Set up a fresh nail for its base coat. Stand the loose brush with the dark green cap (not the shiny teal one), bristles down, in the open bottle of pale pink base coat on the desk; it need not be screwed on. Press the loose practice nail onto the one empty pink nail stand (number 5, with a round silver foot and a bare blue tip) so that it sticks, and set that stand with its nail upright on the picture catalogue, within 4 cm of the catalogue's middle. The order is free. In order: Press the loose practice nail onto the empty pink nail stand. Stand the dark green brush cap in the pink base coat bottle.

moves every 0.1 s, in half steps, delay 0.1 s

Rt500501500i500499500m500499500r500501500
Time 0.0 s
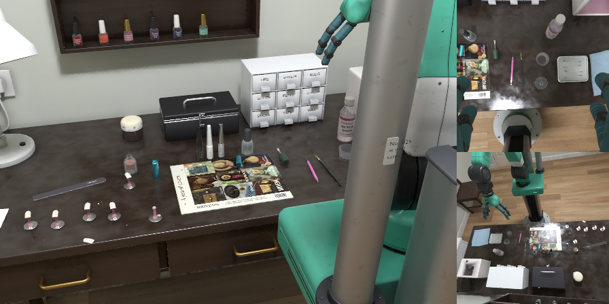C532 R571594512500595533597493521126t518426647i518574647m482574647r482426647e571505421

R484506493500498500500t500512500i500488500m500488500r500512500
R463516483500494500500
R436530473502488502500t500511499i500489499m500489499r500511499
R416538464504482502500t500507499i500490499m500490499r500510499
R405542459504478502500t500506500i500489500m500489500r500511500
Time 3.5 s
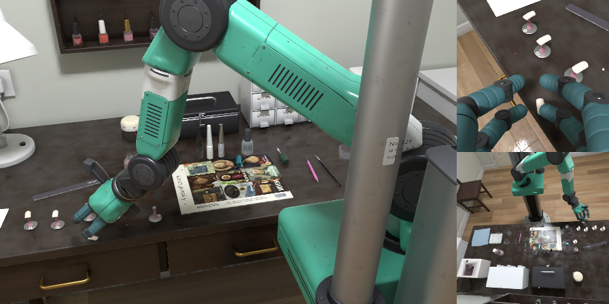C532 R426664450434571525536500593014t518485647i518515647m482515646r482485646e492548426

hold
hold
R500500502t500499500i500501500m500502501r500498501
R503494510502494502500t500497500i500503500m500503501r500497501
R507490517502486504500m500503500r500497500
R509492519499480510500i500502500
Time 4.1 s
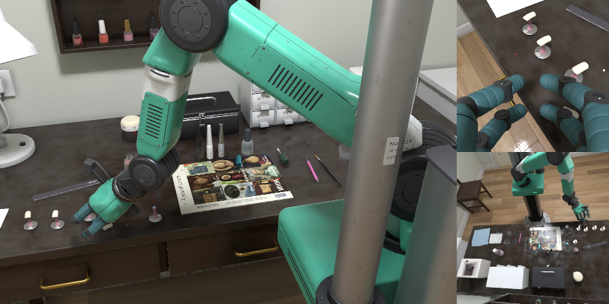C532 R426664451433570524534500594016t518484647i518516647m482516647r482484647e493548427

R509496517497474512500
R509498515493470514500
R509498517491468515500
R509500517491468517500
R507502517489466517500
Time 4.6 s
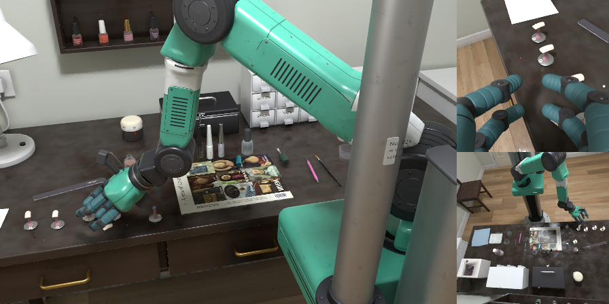C532 R428662455422562504510506599020t518482647i518518647m482518646r482482646e498551443

R507500517489466517500
R509500517489464515500
R507500517491464515500
R505502516493462514500
R505502514495462512500
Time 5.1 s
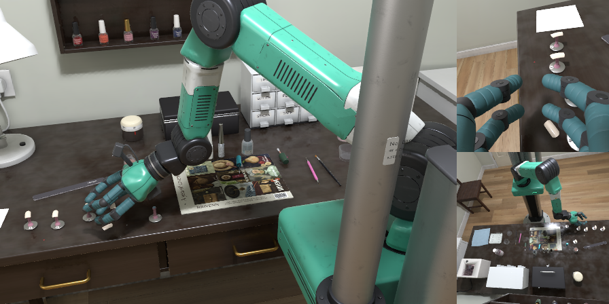C532 R430661458417552478483514598020t518482647i518518647m482518646r482482646e502558455

R505502512499462510500
R505500510501462508500
R503502510503462508500
R503502510506460506500
R501502508510462503500
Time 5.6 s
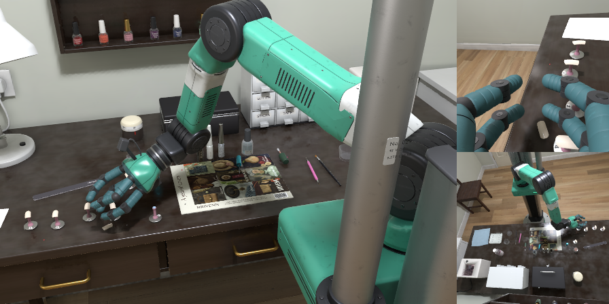C532 R431662460425545451451512586020t518482647i518518647m482518646r482482646e505568464

R502500506512462501500
R502500506514464499500
R502502506516464497500
R500500504516466495500
R500502502516466495500
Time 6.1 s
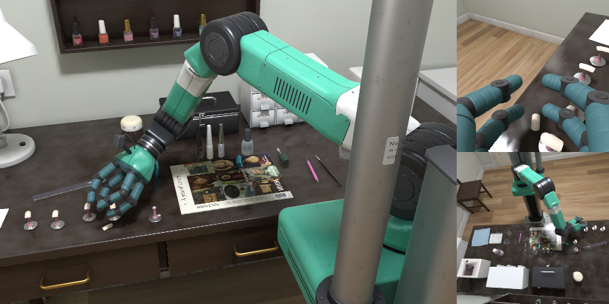C532 R433662461446552434424503564020t518482647i518518647m482518646r482482646e503576466

R498504504519468493500
R498504504519472493500
R500502502517478493500
R500502500513482493500
R500502500508486495500
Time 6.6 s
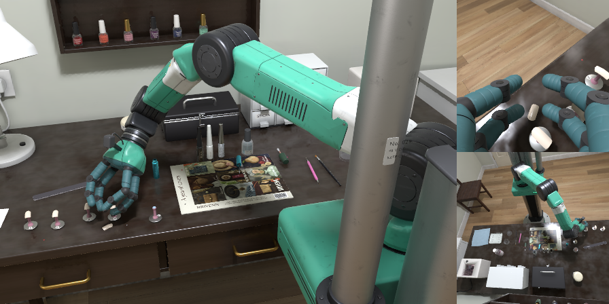C532 R433663462466564431410500544020t518482647i518518647m482518646r482482646e500579463

hold
R500502500502498500500
hold
hold
hold
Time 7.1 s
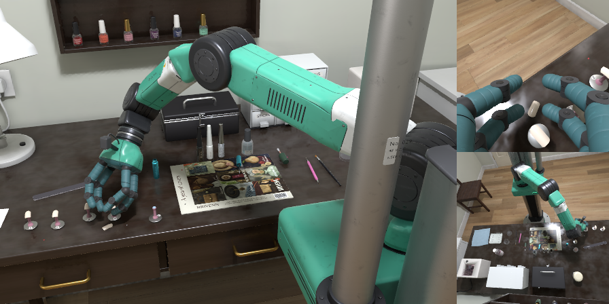C532 R433664462470567432408500540020t518482647i518518647m482518646r482482646e499580463

R497520492500492500500
R495540486500486500500
R493548485500486500500
R496536494500492500500
R500520498
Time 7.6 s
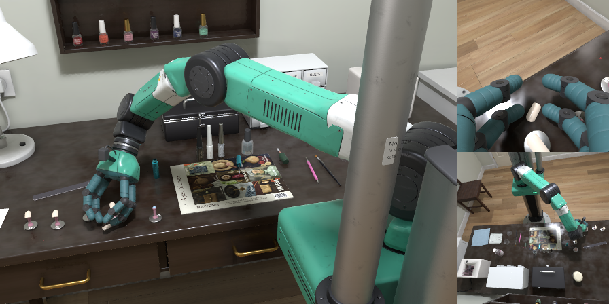C532 R432671460476567430405500532020t518482647i518518647m482518646r482482646e497590462

hold
hold
Rt500505500i500495500m500496501r500504501
hold
Rt500505500i500495500m500495500
Rt500505500i500494500m500493500r500506500
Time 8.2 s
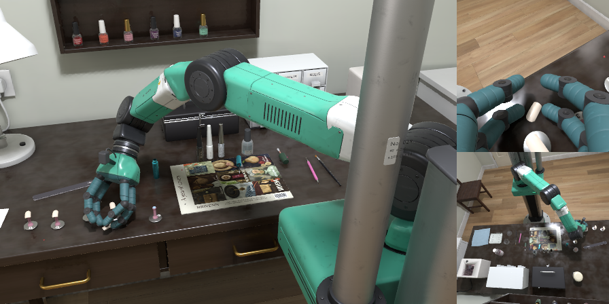C532 R432672460476567430405500532013t518485647i518515647m482517647r482483647e497590462

Rt500505500i500495500m500493499r500507499
Rt500505500i500494500m500494500
Rt500505500i500494500m500494500r500507499
Rt500505500i500495500m500495500
Rm500496500r500506500
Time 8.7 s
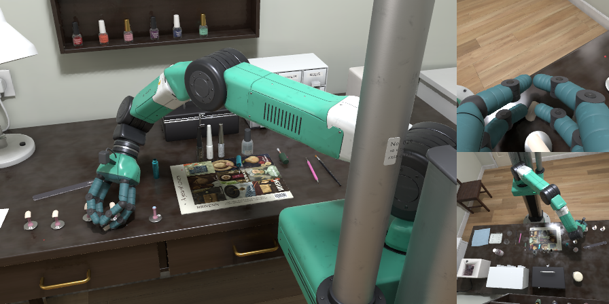C532 R433672460476567430405500532000t518493647i518507647m482508647r482488647e497590462

Ri500497499r500505500
Rr500505500
Rt500505498i500493497m500495498r500504498
Rt500506497i500491496m500493497r500505497
Rr500505497
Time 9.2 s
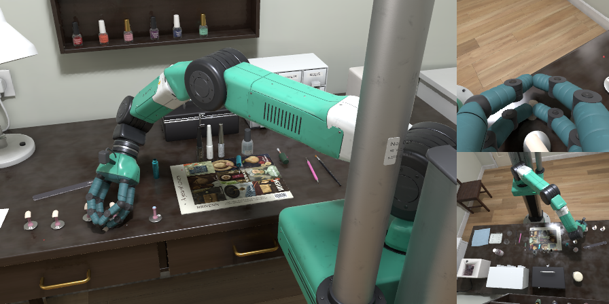C532 R432672460476567430405499532000t518494647i518507648m482507647r482492647e497590462

hold
hold
Rt500505498i500492497
R502494500500502498500t500504498
R502472500500506498500i500493497
R502450500500514500500
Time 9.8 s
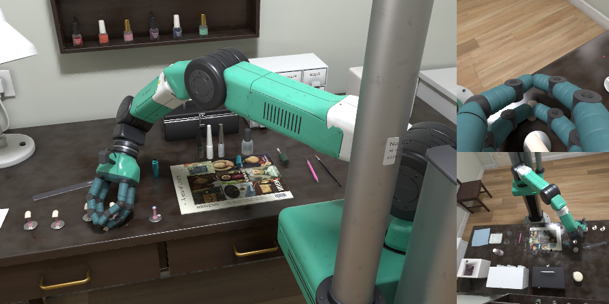C532 R432671460476567430406500533000t518495647i518507648m482506647r482491647e497590462

R506442502500526500500
R514446505500534500500t500504498
R522452506498538500500
R531458508500538500500i500494497
R539466511500540500500t500504498
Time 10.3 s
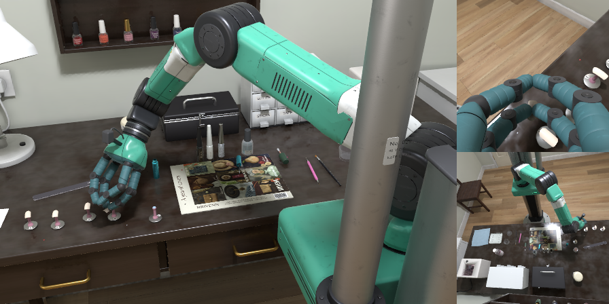C532 R436657461457567440419500558000t518494647i518506647m482506647r482491647e504564461

R545476511500540500500
R549486512500538500500t500503498
R553492514500538500500
R553496514500538500500i500495498
R553500514500540500500
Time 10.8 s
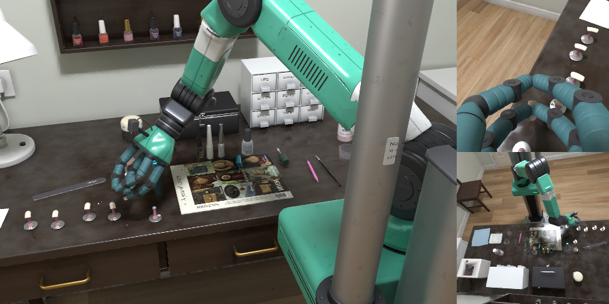C532 R448653465438567458443500582000t518494646i518506647m482506647r482491647e515548460

R551502514500540498500
R551504514500538498500t500503498
R549506512500536500500
R543512511500534500500
R535516509500530500500
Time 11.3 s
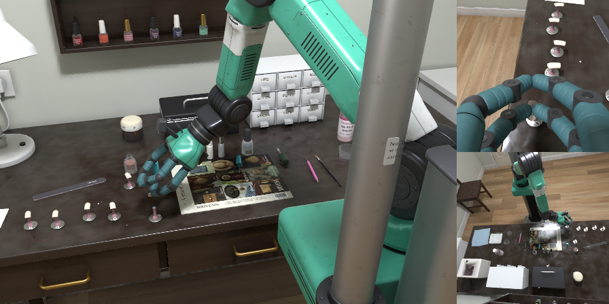C532 R459654468429567478470500595000t518494646i518506647m482506647r482491647e521542460

R524520506500522498500i500496498
R512522503500516500500
R504518500500510500500
R500510500
R500502500t500503499
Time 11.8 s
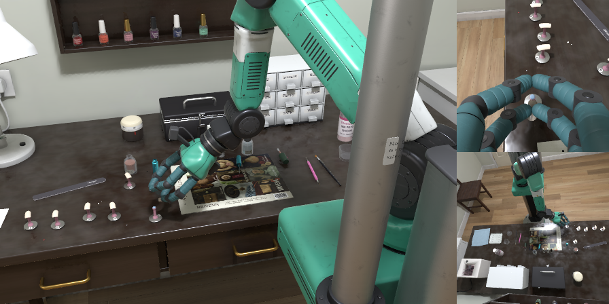C532 R463659470426567489486500599000t518494646i518506647m482506647r482491647e521543462

hold
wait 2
R488502497
R474506496t500502498
R470512494
R474518494
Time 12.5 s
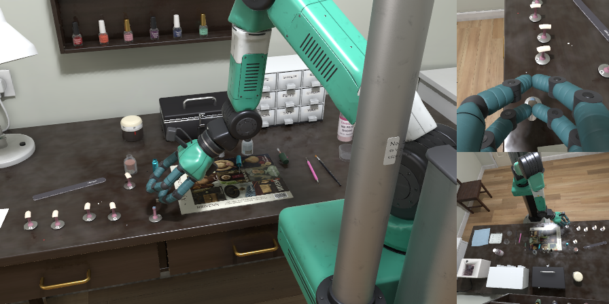C532 R460659469426567489486500599000t518493646i518506647m482506647r482491647e518545461

R486518497
R494516500t500503499
R500512500
R500508500
hold
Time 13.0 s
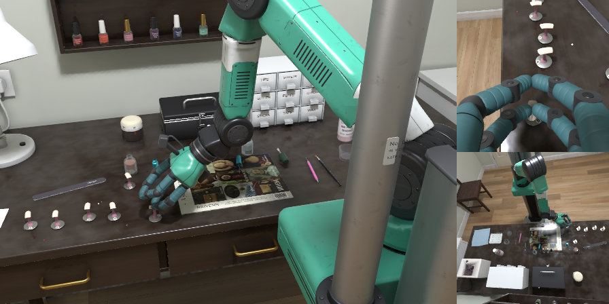C532 R457663469426567489486500599000t518493646i518506646m482506647r482491647e516548461

hold
Ri500497498
hold
hold
R500504498
